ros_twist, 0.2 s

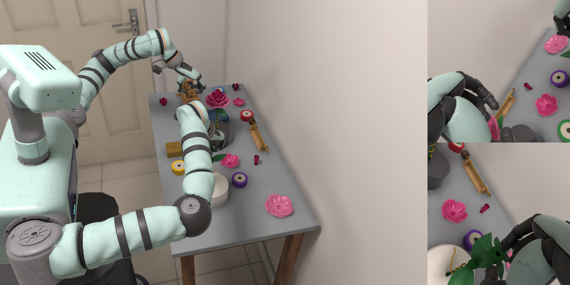R 507 113 1011, -12 -1 -99, 94 33 -12, 7, tips 15 24 90, 15 51 92, 5 37 57. L 479 313 1108, -1 0 -100, -97 26 1, 16, tips 14 -20 90, 14 -59 91, 5 -37 62. Base. Camera 329 -649 1754, 17 73 -67, 97 -22 1

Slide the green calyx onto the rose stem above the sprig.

right_twist: {linear: {x: 0.000, y: 0.000, z: 0.000}, angular: {x: 0.00, y: 0.00, z: 0.00}}
right_gripper: {position: 0.004}
right_thumb: {thumb_x: 0.000, thumb_y: 0.000, thumb_z: 0.000}
right_index: {index_x: 0.000, index_y: 0.000, index_z: 0.000}
right_middle: {middle_x: 0.000, middle_y: 0.000, middle_z: 0.000}
left_twist: {linear: {x: 0.000, y: 0.000, z: 0.000}, angular: {x: 0.00, y: 0.00, z: 0.00}}
left_gripper: {position: 0.016}
left_thumb: {thumb_x: 0.000, thumb_y: 0.000, thumb_z: 0.000}
left_index: {index_x: 0.000, index_y: 0.000, index_z: 0.000}
left_middle: {middle_x: 0.000, middle_y: 0.000, middle_z: 0.000}
cmd_vel: {linear: {x: 0.000, y: 0.000}, angular: {z: 0.00}}
